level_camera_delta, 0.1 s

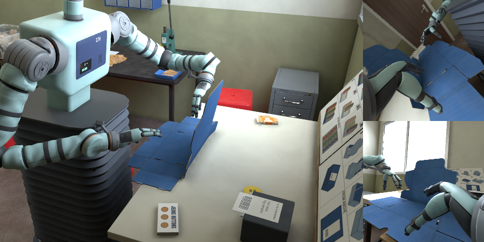R -108 621 1044, 55 52 65, 81 -52 -27, 81, tips 13 -11 103, 18 89 104, 3 89 105. L 71 608 1227, -5 98 -18, 26 19 95, 81, tips 13 10 103, 18 -89 104, 3 -90 105. Base. Camera 1462, 1 47 88, 100 -2 0

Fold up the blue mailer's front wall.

R491498505489494486500t500500500i500500500m500500500 L482508449508500497500t500500500 B500500500
